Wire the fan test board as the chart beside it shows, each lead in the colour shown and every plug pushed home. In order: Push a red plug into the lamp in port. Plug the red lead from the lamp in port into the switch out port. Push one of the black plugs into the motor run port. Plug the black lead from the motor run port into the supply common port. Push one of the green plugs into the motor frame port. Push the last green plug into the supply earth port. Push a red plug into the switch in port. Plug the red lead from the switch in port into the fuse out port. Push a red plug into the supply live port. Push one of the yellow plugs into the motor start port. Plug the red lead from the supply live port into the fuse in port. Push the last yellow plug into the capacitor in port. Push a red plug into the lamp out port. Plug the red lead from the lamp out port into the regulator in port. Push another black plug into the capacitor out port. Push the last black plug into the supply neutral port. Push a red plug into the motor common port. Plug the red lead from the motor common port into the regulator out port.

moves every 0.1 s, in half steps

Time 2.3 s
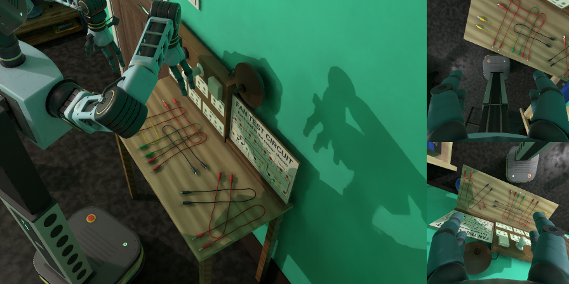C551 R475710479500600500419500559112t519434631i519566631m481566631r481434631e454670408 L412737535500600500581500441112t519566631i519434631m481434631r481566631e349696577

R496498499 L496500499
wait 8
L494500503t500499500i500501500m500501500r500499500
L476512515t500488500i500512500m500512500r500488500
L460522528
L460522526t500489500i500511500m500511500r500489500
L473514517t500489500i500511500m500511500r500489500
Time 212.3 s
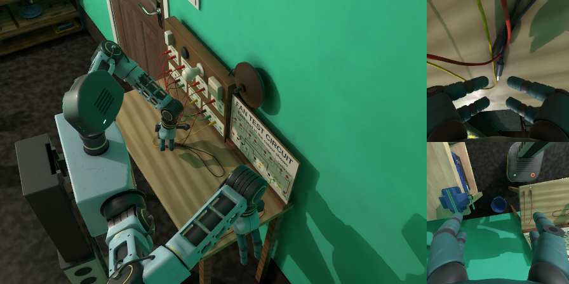C551 R524737368500600500460500592112t519434631i519566631m481566631r481434631e469697317 L457838523477597506519511402024t519520609i519480609m481480609r481520609e411745547

hold
hold
hold
hold
L498506498500508500500t500495500i500505500m500505500r500495500
L498514498498516500500
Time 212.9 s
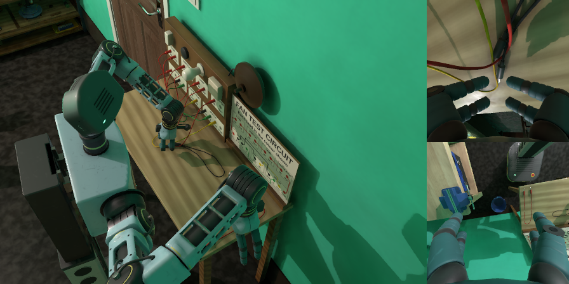C551 R524737368500600500460500592112t519434631i519566631m481566631r481434631e469697317 L458839523478597507517511402020t519518609i519482609m481482609r481518609e411745547

L497524496498524500500t500499500i500501500m500501500r500499500
L498528498498528498500t500498498i500504498m500503498r500497498
L498528498500522498500t500499500i500501500m500501500r500499500
L496526499i500502500
L496520501
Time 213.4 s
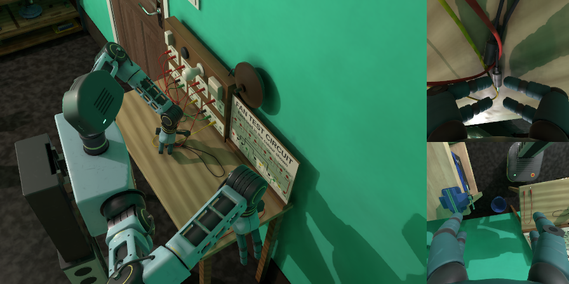C551 R524737368500600500460500592112t519434631i519566631m481566631r481434631e469697317 L457845523479597509503510401014t519515609i519485609m481484609r481516608e414746547

L498514500
L498508500
hold
hold
Li500500501
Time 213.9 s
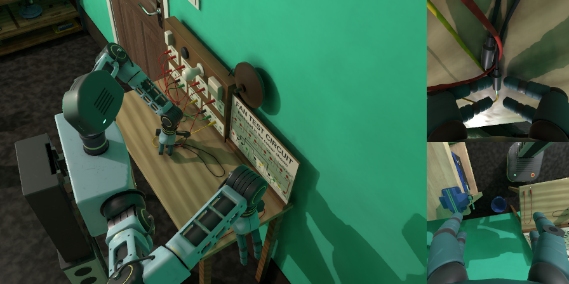C551 R524737368500600500460500592112t519434631i519566631m481566631r481434631e469697317 L457846523479597509503510401014t519515609i519485609m481485609r481515609e414747547

hold
hold
Lt500495499i500504500m500504500r500496500
Li500505500m500505500r500495500
Lt500495500i500505500
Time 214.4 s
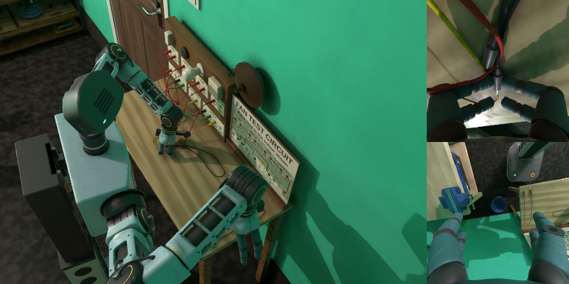C551 R524737368500600500460500592112t519434631i519566631m481566631r481434631e469697317 L457846523479597509503510401008t519511609i519487609m481488609r481512609e414747547

Lt500501500i500499500m500505500r500495500
Li500499500m500505500r500495500
Lm500505500
Lm500505500r500495500
Lm500505500r500495500
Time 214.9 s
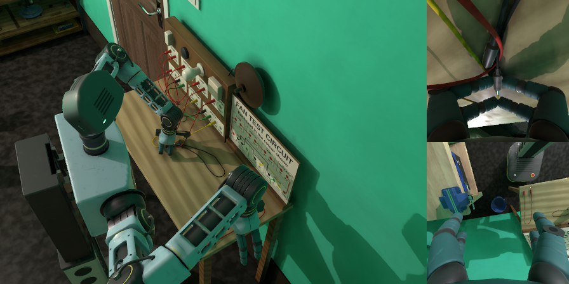C551 R524737368500600500460500592112t519434631i519566631m481566631r481434631e469697317 L457846523479597509503510401010t519513609i519487609m481494609r481507609e414747547

Lm500505500r500495500
Lm500506499r500494499
Li500501500m500502498r500498498
Lt500498499i500504498m500505496r500495496
Lt500496498i500506497m500507494r500493494
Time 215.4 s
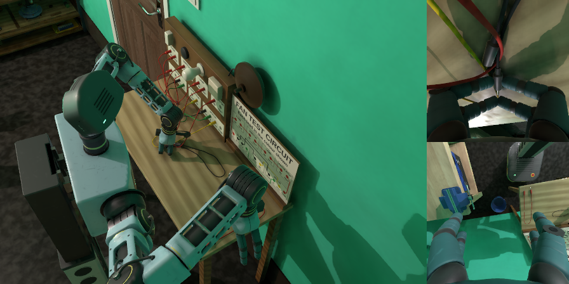C551 R524737368500600500460500592112t519434631i519566631m481566631r481434631e469697317 L457846523479597509503510401008t519512609i519488608m481494611r481506611e414747547

hold
hold
hold
hold
L497498496
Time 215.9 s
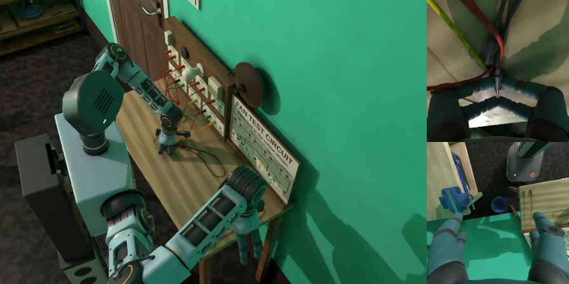C551 R524737368500600500460500592112t519434631i519566631m481566631r481434631e469697317 L457846523479597509503510401006t519511608i519489608m481495610r481506610e414747547

L499496492500498500500
L497492484500494500500
L493490475500492500500
L489492463500488500500
L483494454500486500500
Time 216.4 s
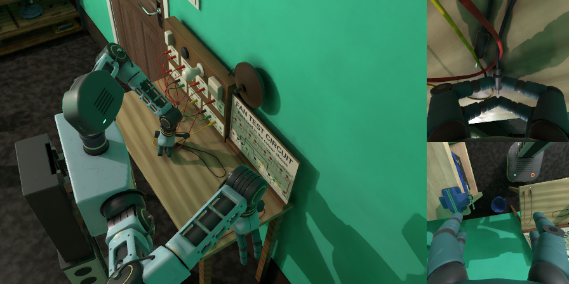C551 R524737368500600500460500592112t519434631i519566631m481566631r481434631e469697317 L456845519479597508508510401006t519511608i519489608m481495610r481506610e414747547

L482496446500484500500
L480498445500484500500
L475500444500484500500e514502499
L473502444498484500500e514506497
L474504446498484500500
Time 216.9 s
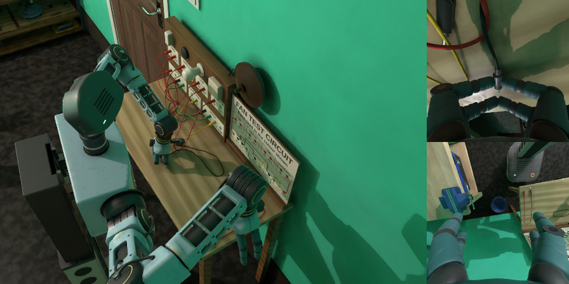C551 R524737368500600500460500592112t519434631i519566631m481566631r481434631e469698317 L452845508478597506519510402006t519511608i519489608m481495610r481506610e416748547

L474506450498484500500
L478506459500488500500e499520496
L482504471500490500500e497518496
L488502482e493516497
Le496508499
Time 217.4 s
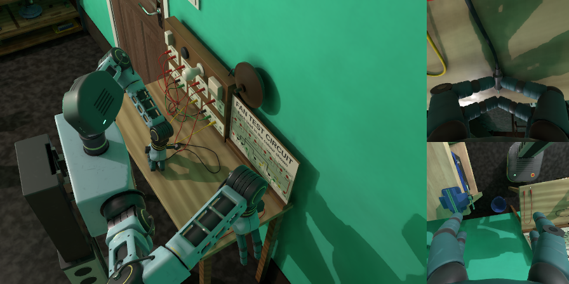C551 R524737368500600500460500592112t519434631i519566631m481566631r481434631e469698317 L448846501478597504526510404006t519511608i519489608m481495610r481506610e416751546

hold
hold
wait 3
Lm500506496r500494496
Lt500499499i500502499m500503498r500497498
Lt500501500i500499500m500499500r500501500
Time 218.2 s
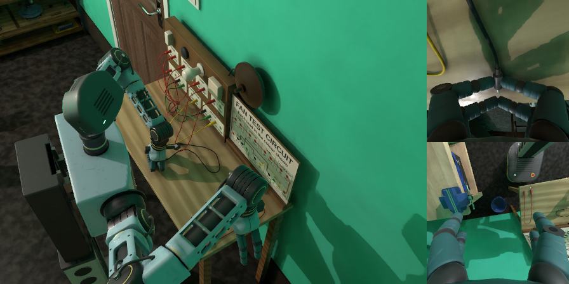C551 R524737368500600500460500592112t519434631i519566631m481566631r481434631e469698317 L448846501478597504526510404006t519511608i519489608m481494611r481506610e416752546

Lt500503500i500497500m500497500r500503500
Lt500505500i500495500m500495500r500505500
Lt500510500i500489500m500486499r500514499
Lt500507501m500488499r500512499
Lt500503501i500495501
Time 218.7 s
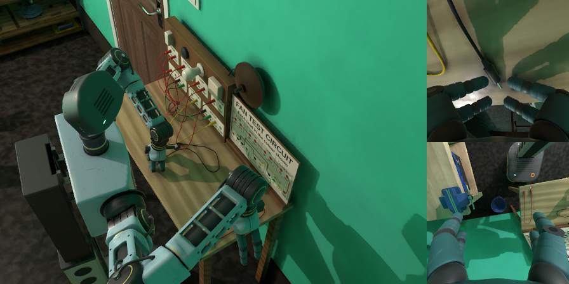C551 R524737368500600500460500592112t519434631i519566631m481566631r481434631e469698317 L448846501478597504526510404026t519521609i519479609m481482610r481518610e416752546

Li500500501m500496499
L498496500i500502500
L498492500
L502486500500500498500
L506480501499500494500
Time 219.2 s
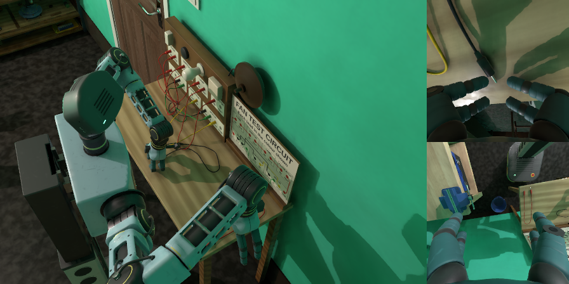C551 R524737368500600500460500592112t519434631i519566631m481566631r481434631e469698317 L448844501478597504527510404024t519520609i519480609m481480609r481520610e415751546

L520478507499500486500
L535480514500498476500
L548486520500498465500
L557494522501496459500
L550500519501498463500
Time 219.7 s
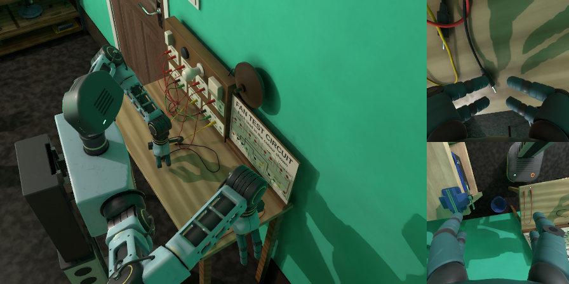C551 R524737368500600500460500592112t519434631i519566631m481566631r481434631e469698317 L457842504497600503529504404024t519520609i519480609m481480609r481520610e410749547

L539502515500498469500
L524500510
hold
hold
hold
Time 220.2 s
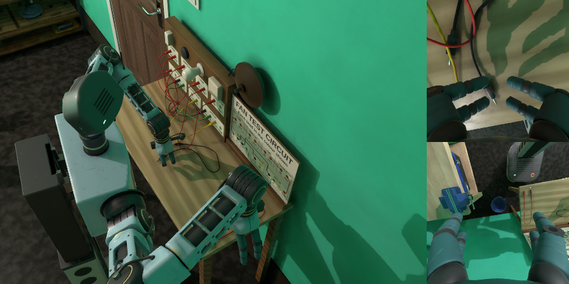C551 R524737368500600500460500592112t519434631i519566631m481566631r481434631e469698317 L462842506507600503530500405024t519520609i519480609m481480609r481520610e407749547

L500500498500500498500
hold
hold
hold
L499500504500498500500
L502500510500494500500
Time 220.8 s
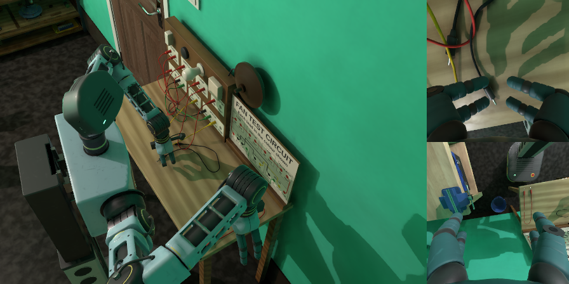C551 R524737368500600500460500592112t519434631i519566631m481566631r481434631e469698317 L462842506508600502530500405024t519520609i519480609m481480609r481520610e407749547

L506500519500488500500
L509498527500484498500
L510498533502480498500
L509498535502478500500
L507500529502482500500
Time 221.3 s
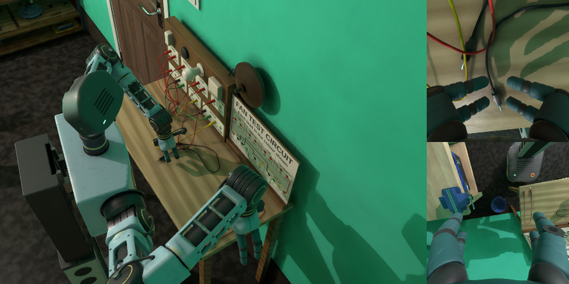C551 R524737368500600500460500592112t519434631i519566631m481566631r481434631e469698317 L464842511508600504542500409024t519520609i519480609m481480609r481520610e406748547

L506500521500486500500
hold
hold
hold
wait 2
L496506501500498500500t500498499i500502500m500502499r500497499
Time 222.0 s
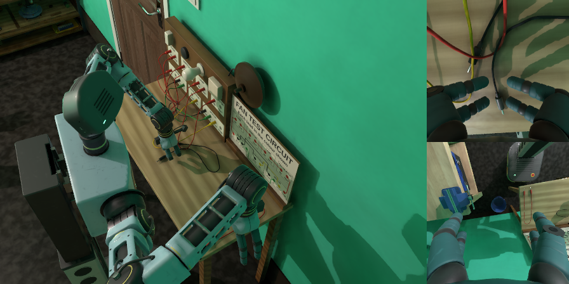C551 R524737368500600500460500592112t519434631i519566631m481566631r481434631e469698317 L465842513508600504546500411024t519520609i519480609m481480609r481520610e405748547

L496516501500496500500t500497498i500504498m500505497r500495497
L494526501t500499499i500501499m500502499r500498499
L494530501500496500500t500498499i500503498m500504498r500496498
L496526503t500500501i500500501m500499501r500501501
L496520501
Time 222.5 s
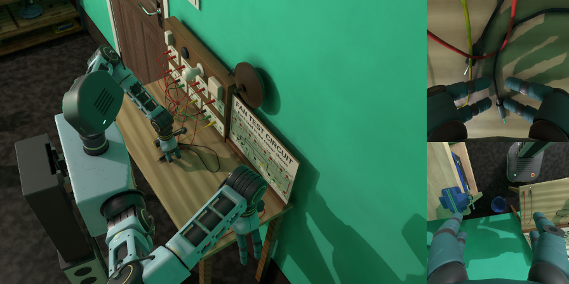C551 R524737368500600500460500592112t519434631i519566631m481566631r481434631e469698317 L464847514507600504548500412018t519517608i519483608m481483608r481517608e407750547

Lt500501501
hold
L500504500m500499501
Lm500499502e506498501
Lr500502502
hold
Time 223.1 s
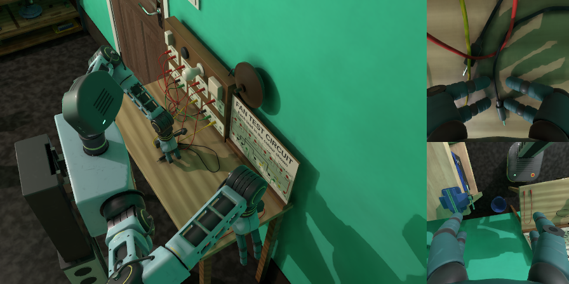C551 R524737368500600500460500592112t519434631i519566631m481566631r481434631e470698317 L464848514507600504548500412020t519518609i519482609m481482608r481517608e408750547

hold
Lm500499503r500503503
Lt500495500i500505500m500504502r500497502
Lr500496501
Lt500495500m500504501r500496501
Lt500495500i500505500m500504501r500496501
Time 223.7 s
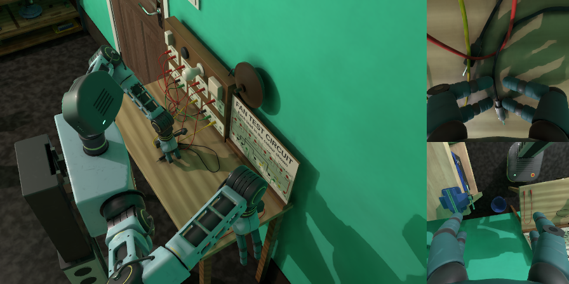C551 R524737368500600500460500592112t519434631i519566631m481566631r481434631e470698317 L464847514507600504548500412011t519513609i519486609m481486608r481514608e408750547

Lt500495500i500505500m500504501r500496501
Lt500495500i500505500m500504501r500496501
Lt500495500i500505500m500504501r500496501
Lt500495500i500505500m500499501r500499501
Lt500495500i500505500r500502501
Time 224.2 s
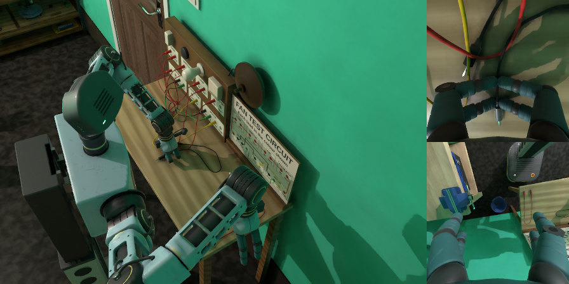C551 R524737368500600500460500592112t519434631i519566631m481566631r481434631e470698317 L464848514507600504548500412000t519506610i519493609m481490608r481509608e408750547

Lt500495500i500505500
Lt500494499i500506499
hold
Lt500497498i500505498
Lt500496497i500505496m500502500r500498500
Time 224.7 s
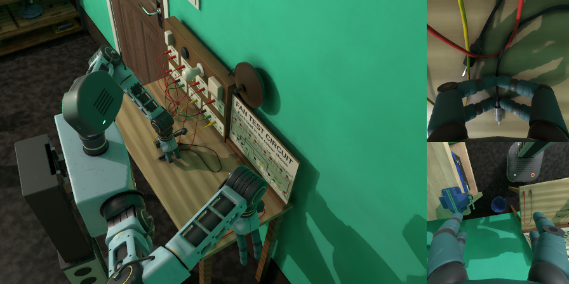C551 R524737368500600500460500592112t519434631i519566631m481566631r481434631e470698317 L464847514508600504548500412000t519505611i519493611m481489608r481511608e408750547

Lt500495495i500507494m500504498r500496498
Li500507495
Lt500495496
Lm500502499r500498499
L496502501
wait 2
L496496501
L496488501
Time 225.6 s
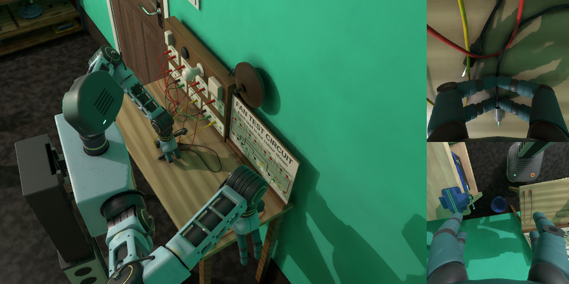C551 R524737368500600500460500592112t519434631i519566631m481566631r481434631e469698317 L464848514507600504548500412000t519505611i519493610m481491607r481509607e408750547

L494474501500504498500
L492460501500512498500
L482450499500530500500
L470444502500548500500
L456442502500572500500
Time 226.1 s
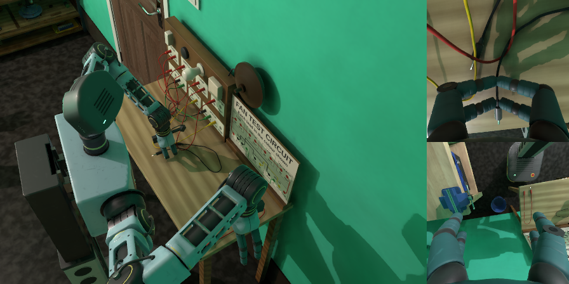C551 R524737368500600500460500592112t519434631i519566631m481566631r481434631e469698317 L462840514508600503536500407000t519505611i519493611m481491608r481509608e401746547

L446444504500590500500
L441448509500602502500
L444452516501608504500
L452460527503612504500
L462466536503612506500
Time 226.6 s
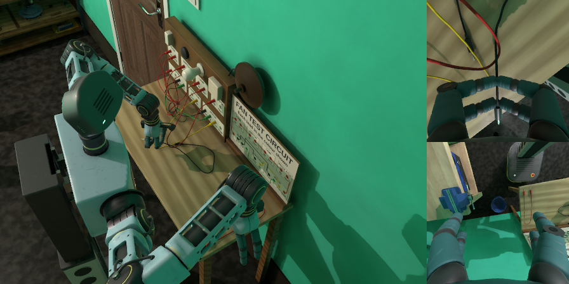C551 R524737368500600500460500592112t519434631i519566631m481566631r481434631e470698317 L452830517508600498469500405000t519504611i519493611m481491608r481509608e383741543

L467470543503612506500e453490476
L468472547503612508500e460492479
L469472551505612505500e461496479
L467474553507612505500
L470476558507612505500
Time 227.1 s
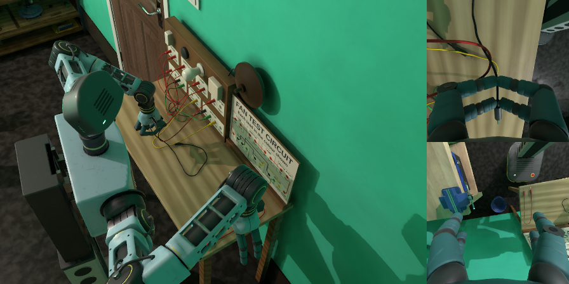C551 R524737368500600500460500592112t519434631i519566631m481566631r481434631e470698317 L445824526502600497411501454000t519504611i519493611m481491608r481509608e374739538

L473478564509612502500
L481482573511612502500
L491488581510612500500
L500492589512612498500e496500499
L508496596511610496500e502504502
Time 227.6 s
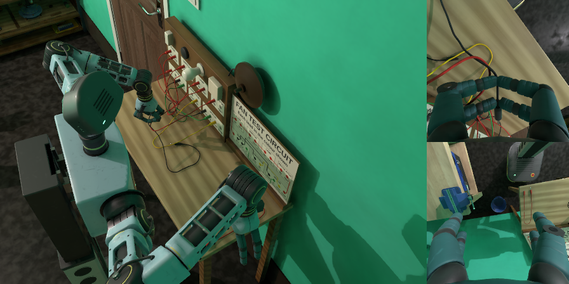C551 R524737368500600500460500592112t519434631i519566631m481566631r481434631e470698317 L442821542501600502404501530000t519504610i519493611m481491608r481509608e371737536

L517500601511604496500
L525502601511596494500
L536504597509578494500
L547506589507558495500
L557510579506536497500
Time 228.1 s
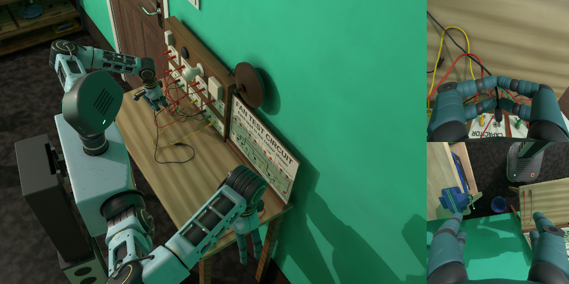C551 R524737368500600500460500592112t519434631i519566631m481566631r481434631e470698317 L449821561508600505440501580000t519504610i519493610m481491608r481509608e376738539

L563512568
L565516557
L561518546
L556520538
L548522530
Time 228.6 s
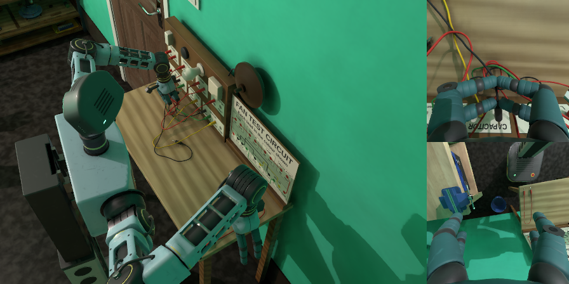C551 R524737368500600500460500592112t519434631i519566631m481566631r481434631e469698317 L461825573508600505446500584000t519504610i519493610m481491608r481509608e390741545

L539526523
L528530517
L518534511
L509534506
L504530501
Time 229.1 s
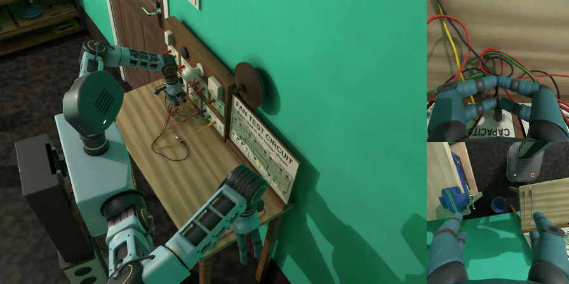C551 R524737368500600500460500592112t519434631i519566631m481566631r481434631e469698317 L467831577508599505446500584000t519504610i519493610m481491608r481509608e399744547

L502526500
L500518500
L500512500
hold
hold
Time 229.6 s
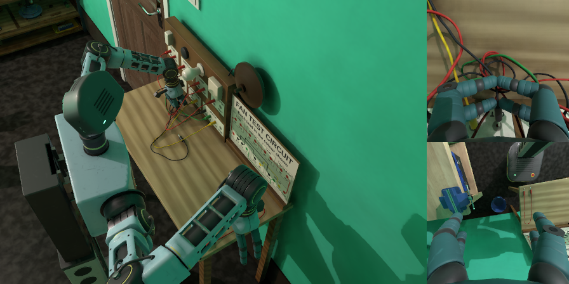C551 R524737368500600500460500592112t519434631i519566631m481566631r481434631e469698317 L468835577509599506446500584000t519504610i519493610m481491608r481509608e400745547

hold
hold
hold
hold
L500498498e504494501
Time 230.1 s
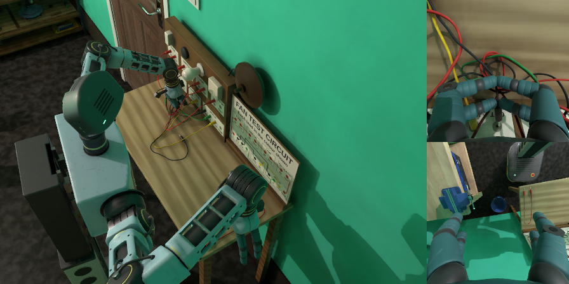C551 R524737368500600500460500592112t519434631i519566631m481566631r481434631e469698317 L468835577509599506446500584000t519504610i519493610m481491608r481509608e400745547

hold
hold
hold
hold
hold
L502500500498504502500
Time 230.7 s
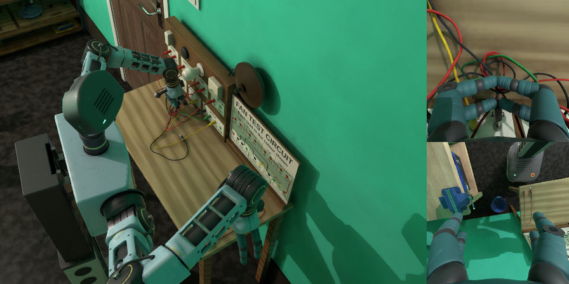C551 R524737368500600500460500592112t519434631i519566631m481566631r481434631e469698317 L468835577509599506446500584000t519504610i519493610m481491608r481509608e401744547

L504500501497508505500
L509502504497508505500
L512500508497508505500
L514500510500506500500
L516498511503504495500
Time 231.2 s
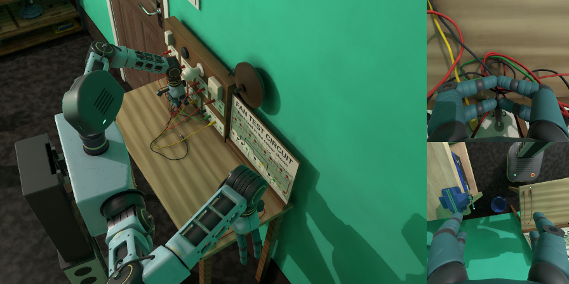C551 R524737368500600500460500592112t519434631i519566631m481566631r481434631e469698317 L470835578506600504450500587000t519504610i519493610m481491608r481509608e404745547

L516494511508502488500
L518492511511500484500
L518492511511500484500
L521492512508500488500
L521494512505500493500
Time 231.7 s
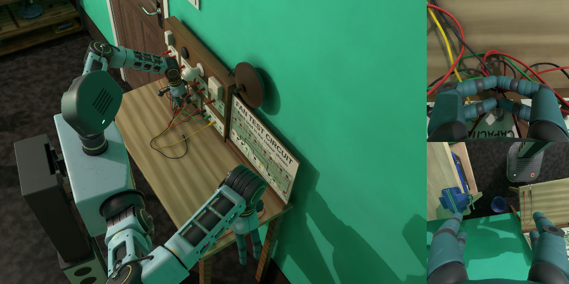C551 R523737368500600500460500592112t519434631i519566631m481566631r481434631e470697317 L473834580515598509451499587000t519504610i519493610m481491608r481509608e403745547

L518498511
hold
L511498506
hold
hold
